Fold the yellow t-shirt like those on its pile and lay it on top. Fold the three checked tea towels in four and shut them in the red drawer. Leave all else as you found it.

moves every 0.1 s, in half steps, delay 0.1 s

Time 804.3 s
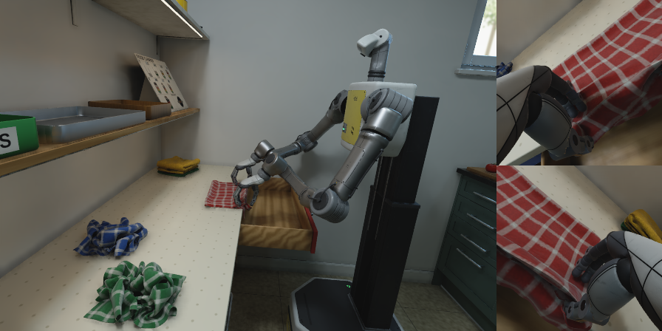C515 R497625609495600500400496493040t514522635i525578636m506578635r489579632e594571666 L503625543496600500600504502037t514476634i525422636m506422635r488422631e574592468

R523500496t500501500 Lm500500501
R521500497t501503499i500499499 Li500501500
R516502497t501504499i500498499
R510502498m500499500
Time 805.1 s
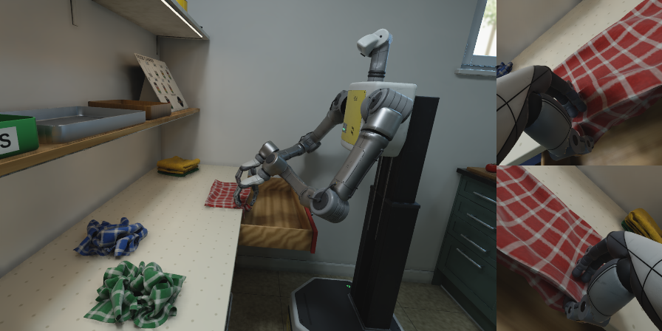C515 R502626609495600500400495493038t514524634i525578635m506579635r489577632e599572667 L503625543496600500600504502037t514476634i525422636m507422635r488422631e575592468

Rt500507498m500496499r500497500
Rt499502500
Rt499499501m500498500r500498500
R508496499t499497501i500499500 L504500498i499501499
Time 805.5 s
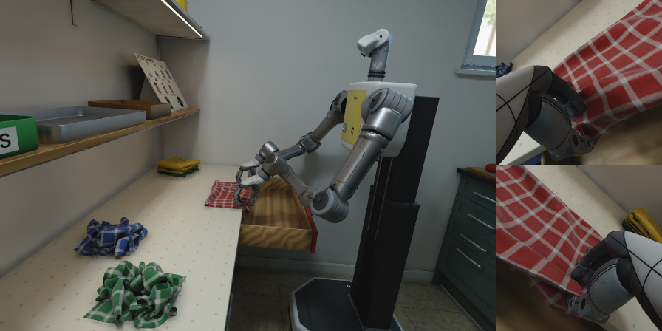C515 R502626609495600500400495493025t516534632i525574635m506575634r489572632e599572667 L503625543496600500600504502037t514476634i525422636m507422635r488422631e574592468

R519490498t499497501r500498500 L504492500500502500500
R525482497500496500500t499497501m500500501 L507484501
R524472496500492500500i500500501 L509476500501504502500i501499501
R515468493500486500500r500499500 L512474508501506502500
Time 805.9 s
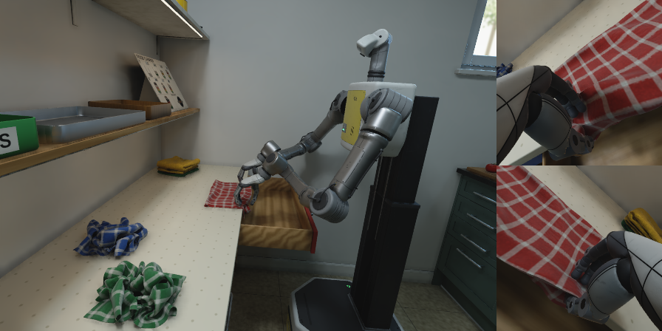C515 R505624609495600500400495492027t515530633i525573635m506574635r489570632e601571669 L504624543496600500600504501037t514476634i524423635m507422636r488422631e574592468

R498466495499478498500t499497500i500502500m500501500r500506500 L514476520502506504500m500500499
R481464493499470498500t499495500i500504500m500504500r500509500 L515478537500508504500
R475468494499472498500i500504500 L514484540
L508492523501504502500
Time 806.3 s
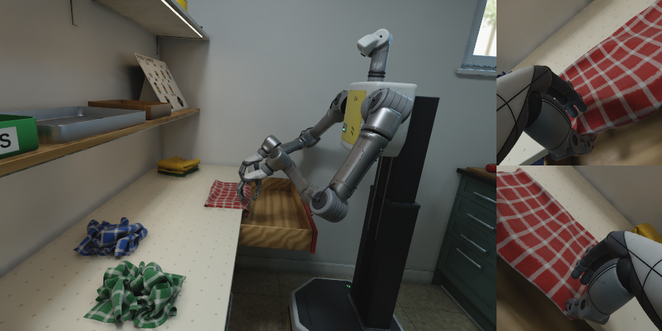C515 R505617608495600499403495476032t515526634i525575635m506575635r489575632e598564674 L506619548493600500600507496037t514476634i525422636m507422635r488422631e574592470

R497494499
hold
R501496497
hold
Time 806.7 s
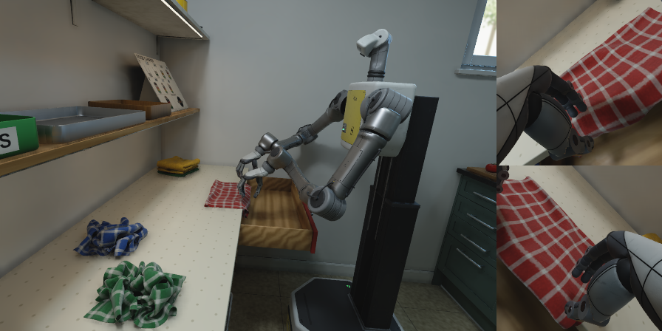C515 R503615608496600498405496470037t514524634i525577635m506578635r489578632e595561675 L507618551492600501600508494037t514476634i525422636m507422635r488422631e574592472

R502498499
L502498499
R497496497500496500500 L505496506
R488490497500490500500 L508494518501502502500
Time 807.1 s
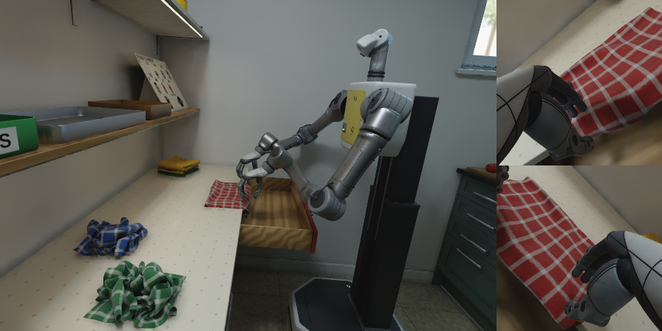C515 R503615608496600498405496471037t514524634i525577635m506578635r489578632e595561675 L507618551493600501600507494037t514476634i525422636m507422635r488422631e574592472

R478484495500482500500 L512494532500504504500
R471480489500476500500 L515494542
R466480487502472499500 L517492547500504504500
R463482486502468499500 L518492549500504504500
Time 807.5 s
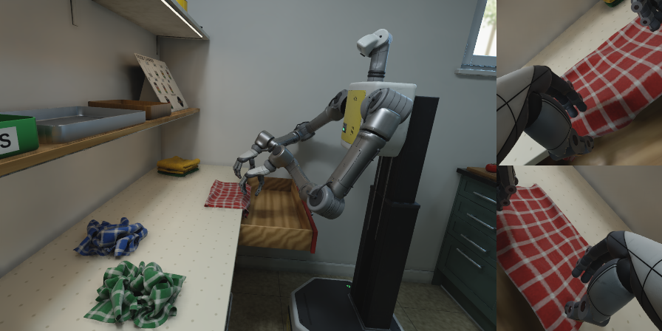C515 R498613606496600498409496459037t514524634i525577635m506578635r489578632e589555677 L509617558491600501599509492037t514476634i525422636m507422635r488422631e573592477

R461484482500468500500 L516496545502504504500e493496532
R460490479499468503500 L513498543502504504500
R460494474500468504500 L510500537502504504500
R460496470502468504500 L508498538
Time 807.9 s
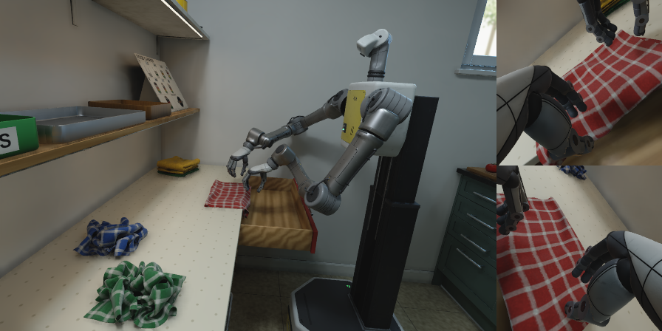C515 R490610603497600498422496438037t514524634i525577635m506578635r489578632e578547676 L512616568488599501599512489037t514476634i525422636m507422635r488422631e573592484

R460496465502470504500 L508502536501502502500
R460496461500470504500 L509502533501502502500
R464496459501468506500 L508504527502502504500
R468496459501468506500 L506504524502504504500
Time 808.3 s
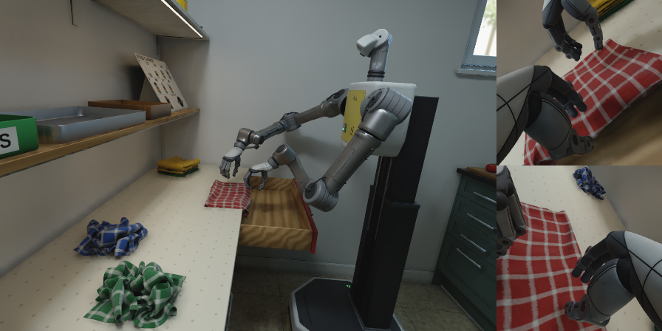C515 R480610596494600498438495421037t514524634i525577635m506578635r489578632e565542670 L513617576486599501598514488037t514476634i525422636m507422635r488422631e573591491

R475498461502468504500 L507506515
R483498462501468502500 L505508506501502502500
R487498462502468499500 L504516500502500504500e498500495
R490502463502468499500 L505526498502500504500
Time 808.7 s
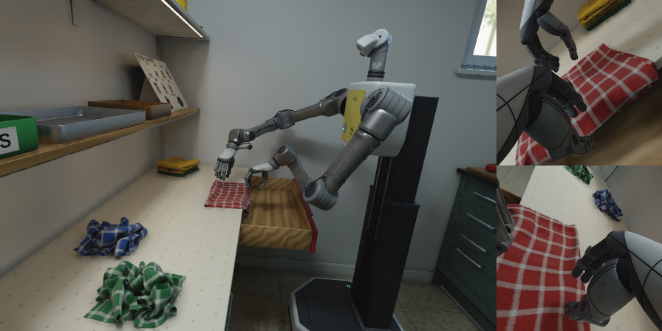C515 R474610588492600496460494409037t514524634i525577635m506578635r489578632e555538663 L514619580485599502598516486037t514476634i525422636m507422635r488422631e573591493

R491506460502468499500 L503536497500500504500
R493506461503470497500 L504546498500500504500
R497506464503472497500 L504548498502500504500
R498506466502474499500 L504544498502500504500
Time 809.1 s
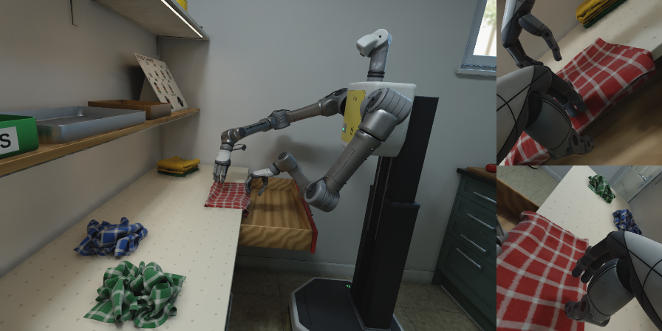C515 R472612580495600496482495402037t514524634i525577635m506578635r489578632e547539653 L514627580481598502597519486037t514476634i525422636m507422635r488422631e575592492

R499506474502478499500 L503536497
R501504482502486499500 L504528498
R501502488502492499500 L501516497501500502500
Lm500499501
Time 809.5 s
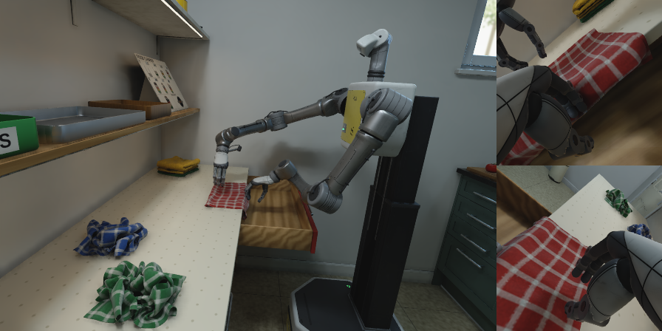C515 R471613574496600496499496400037t514524634i525577635m506578635r489578632e542540645 L515635580480598503597520486037t514476634i525422636m507423635r488422631e577594491

R501498497500500500500 Lm500498501
hold
hold
R502498499 L501502497
L501506497
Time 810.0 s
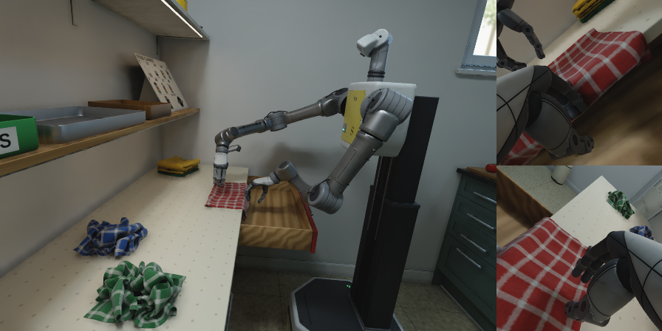C515 R471614574496600496500496400037t514524634i525577635m506578635r489578632e542540644 L515635580478598503597522486037t514476634i525422636m507423635r488422631e578594491

L501510497e492496497
L504512498500500500500
L504512498501502502500m499498501
L504514498m499498500
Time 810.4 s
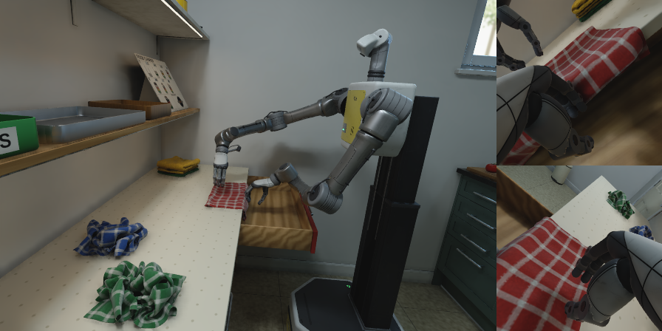C515 R471614574496600496500496400037t514524634i525577635m506578635r489578632e542540644 L515638580478597503596522486037t514476634i525422636m507422636r488422631e577594491

L503514497
L503512497
L503512497502500499500
L501510497
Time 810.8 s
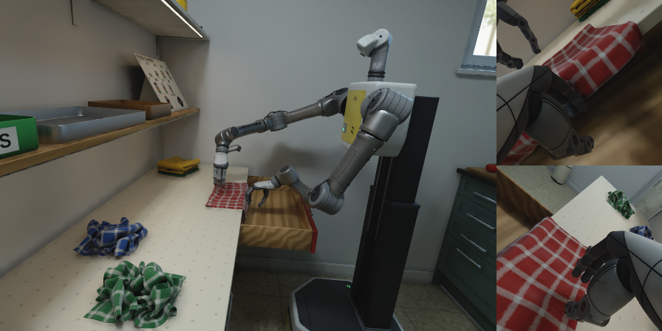C515 R471614574496600496500496400037t514524634i525577635m506578635r489578632e542540644 L516640580476597503596524486038t514476634i525422636m506421635r488422631e578594490

L499506498m501500500
hold
Lm501500500
hold
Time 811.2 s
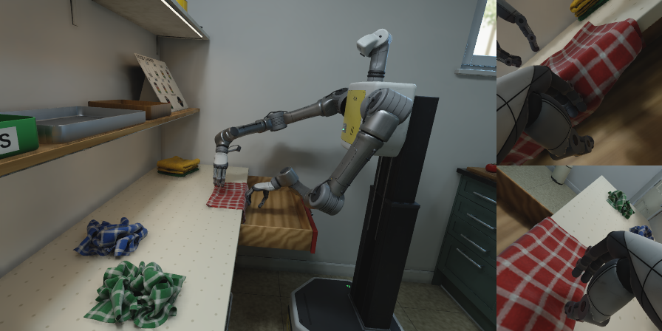C515 R471614574496600496500496400037t514524634i525577635m506578635r489578632e542540644 L516641580476597504596524486037t514476634i525422636m507422635r488422631e579594490

hold
L507498497499502503500
L515498493501502506500
L520496491503504512500
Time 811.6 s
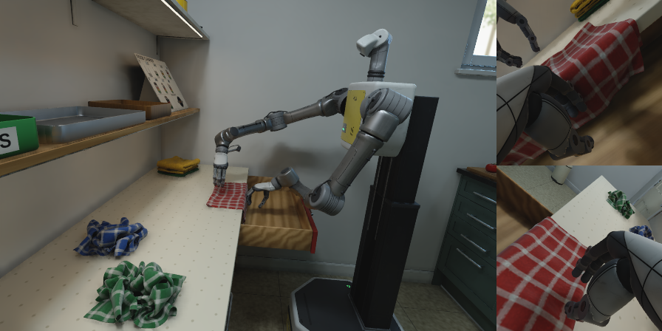C515 R471614574496600496500496400037t514524634i525577635m506578635r489578632e542540644 L516642580475597504596525485037t514476634i525422636m507422635r488422631e579594490

L525496488502506514500
L526496486503506516500
L524498489502506514500
L520500491501504511500
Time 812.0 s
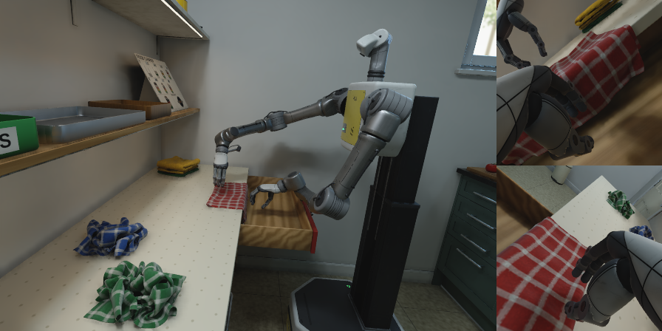C515 R471614574496600496500496400037t514524634i525577635m506578635r489578632e542540644 L521641578465593507592536482038t514476634i525422636m507422635r488422631e582596485

L513498494501502508500
L507498497502502504500
hold
hold
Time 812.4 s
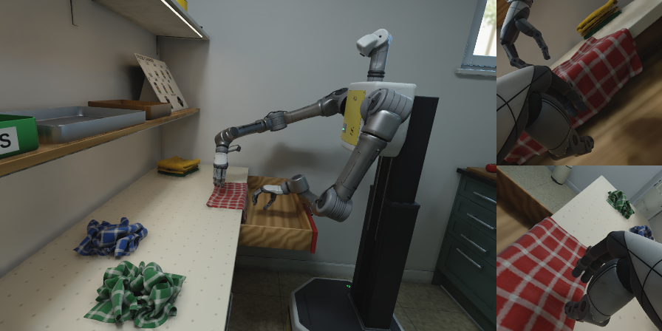C515 R471614574496600496500496400037t514524634i525577635m506578635r489578632e542540644 L523641577461592508590540481038t514476634i525422636m507422635r488422631e584597482

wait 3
R506502499t500498500i500502500m500502500r500502500
R513508499
R518516496499500498500e502504499
R520518495501500497500
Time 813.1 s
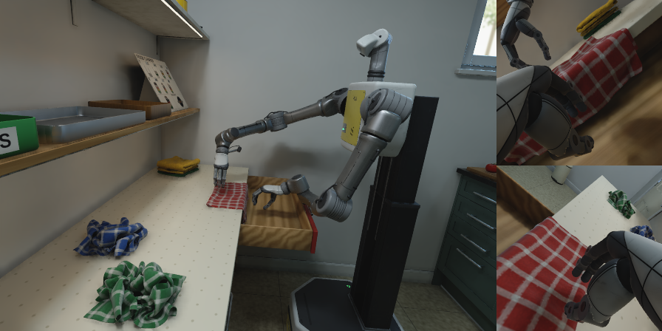C515 R472615574496600496500496400040t514523634i525579635m506580635r489580632e543541645 L523641577461592508590540481038t514476634i525422636m507422635r488422631e584597482

R521518497
R521518497
R518512496499500498500
R514508496
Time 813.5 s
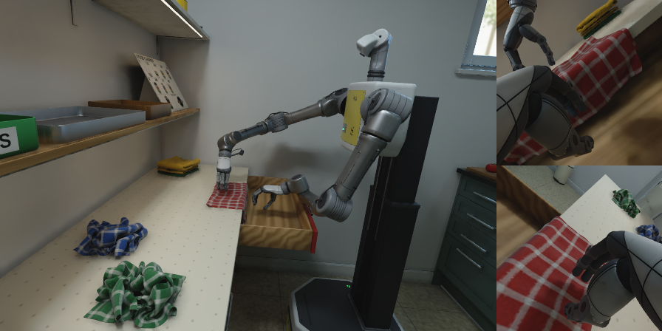C515 R476619574498600497500497400041t514522634i525579635m506580635r489580632e544542646 L523641577461592508590540481038t514476634i525422636m507422635r488422631e584597482

R507504497
hold
hold
R502500499
R502510499
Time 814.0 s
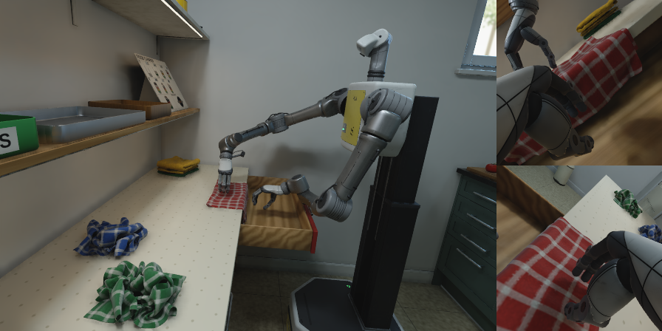C515 R478621573499600496500496400041t514522634i525579635m506580635r489580632e544543646 L523641577461592508590540481038t514476634i525422636m507422635r488422631e584597482

R501520497
R501522497
R501518497
R503510497
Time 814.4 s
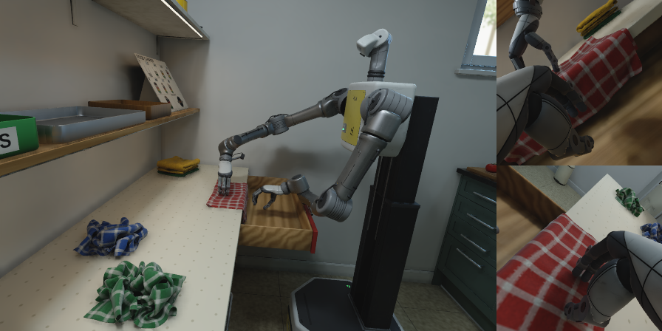C515 R478625573499600496500496400041t514522634i525579635m506580635r489580632e545545644 L523641577461592508590540481038t514476634i525422636m507422635r488422631e584597482

R504508498
R504506498
R504504498t500499501
hold
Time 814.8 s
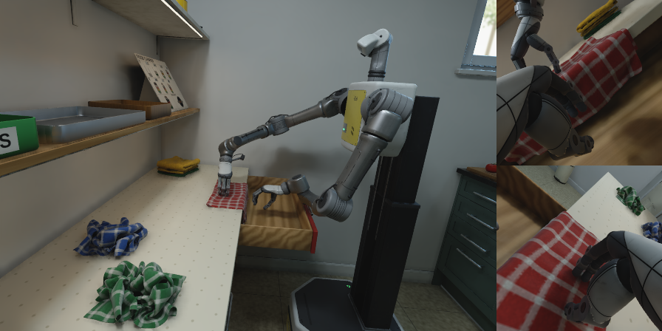C515 R478625573498600497500497400041t514522634i525579635m506580635r489580632e545546644 L523641577461592508590540481038t514476634i525422636m507422635r488422631e584597482

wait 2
R504504498
R504502498
R499502498
R496502500
R491502500
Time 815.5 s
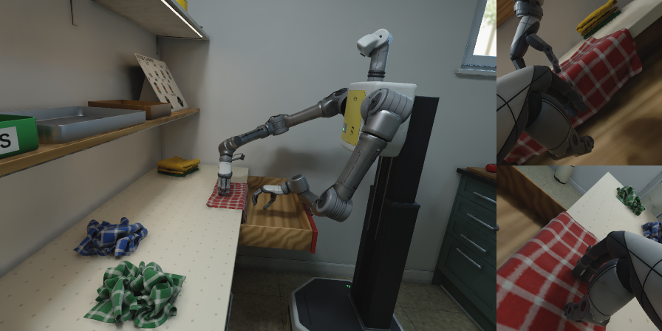C515 R477625573498600497500497400041t514522634i525579635m506580635r489580632e544546644 L523641577461592508590540481038t514476634i525422636m507422635r488422631e584597482

R482502499t500498500 L501498497
R478502499
R478500499
R478500501
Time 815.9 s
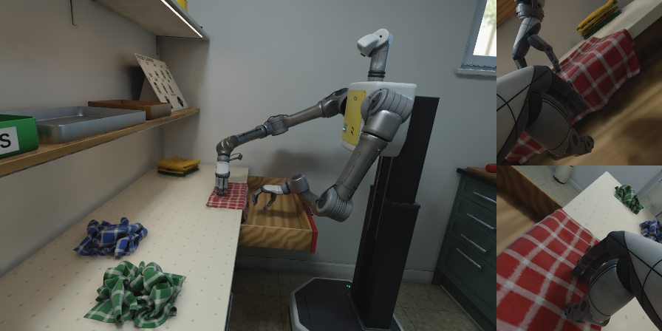C515 R474625573499600497499497400041t514523634i525579635m506580635r489580632e543546641 L523641577461592508590540481038t514476634i525422636m507422635r488422631e584597482

R478502501t500498500
R480500500
R478500501
R478500499t500497501
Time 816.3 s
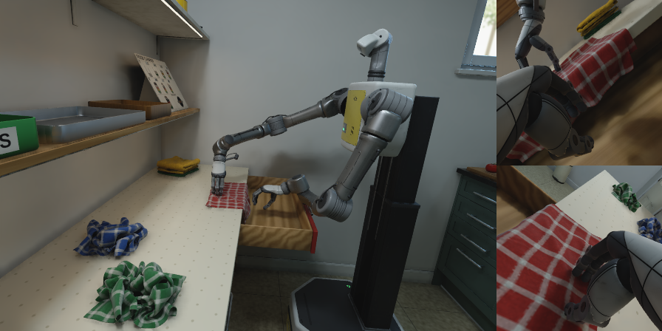C515 R469625574499600497500497400041t514522634i525579635m506580635r489580632e540546636 L523641577461592508590540481038t514476634i525422636m507422635r488422631e584597482

R479500498
R478500501
R478500501
R480500500
